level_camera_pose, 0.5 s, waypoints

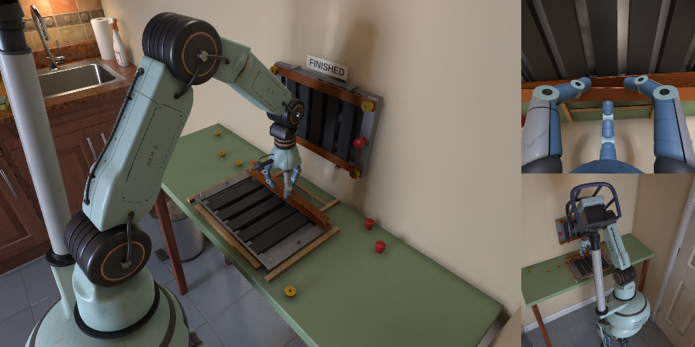R 63 617 770, 2 100 2, -9 -1 100, 44, tips 0 -36 146, 31 16 146, -17 10 147. Base. Camera 677, -1 59 80, 100 2 0
R516654442502600502491499600044t500500500i500500500m500500500 B500500500

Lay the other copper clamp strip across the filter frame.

R486654419502600501485499599029t500502500i495499499m507495497
